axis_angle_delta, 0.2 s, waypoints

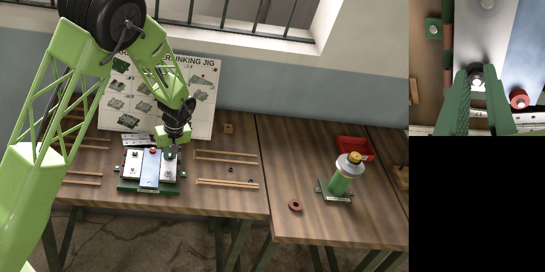R 696 60 41, 0 0 -100, -90 43 0, 17. Base. Camera 17 -529 1003, 60 42 -68, 67 -73 15

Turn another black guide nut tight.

position: 0.0 0.0 0.1; rotation: 0.00 0.00 -1.00 1.0; gripper: 2.7
base: 0.0 0.0 0.0
